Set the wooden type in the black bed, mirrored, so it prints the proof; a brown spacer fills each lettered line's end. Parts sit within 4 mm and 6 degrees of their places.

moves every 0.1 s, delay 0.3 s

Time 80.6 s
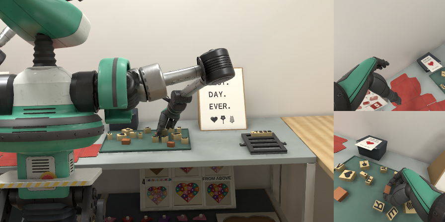C514 R483630678457590499499501600012t515527624i515563625m506545563r489543556l478542551e534550584 L397537697500600499500499400096t515512623i521394624m504394625r487393622l472396602e340541635

hold
Rt501507498i501493498
R500500500t500501500i500499500
Rt500499500i500501500
R500499500t500499500i500501500
R500498500t500498500i500502500
R500498499t500497500i500502500
R500498499t500493500i500508500m500500502r500498502l500499501
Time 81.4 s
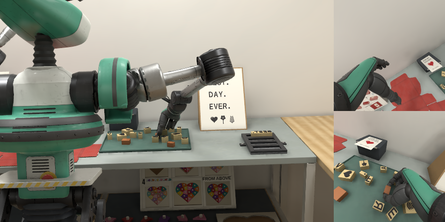C514 R483630679457590499499501600014t515526624i515564626m506545563r489543556l478542551e534550585 L397537697500600499500499400096t515512623i521394624m504394625r487393622l472396602e340541635

R500497500t501496500i500508500m500498507r500499504l501498505
R500492500499500500500m500499508r500499503l501499503
R499486500m500499507r500499506l501499505
R498479499500500496500m500500505l501499504
R498476499500500491500r500499505l501499504
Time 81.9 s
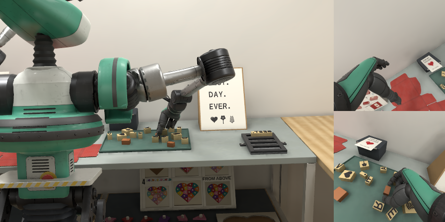C514 R483630679457590499499501600024t515520624i515572626m506544565r490541558l478541553e534550584 L397537697500600499500499400096t515512623i521394624m504394625r487393622l472396602e340541635

R497481499500500484500r500500502l500500502e493474505
R497492499500500479500r500500501l500500501
R496502499500501478500
R496507499500501481500
R497509499500500486500
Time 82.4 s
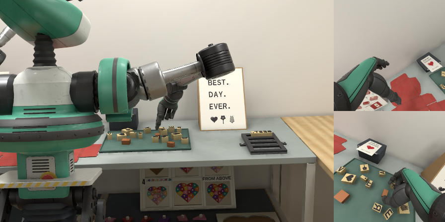C514 R483620678469595499499501600024t515520624i515574626m506543574r490540565l479539559e533544583 L397537696500600499500499400096t515512623i521394624m504394625r487393622l472396602e340541635

R498508500500500491500
R499505500500500496500
hold
hold
hold
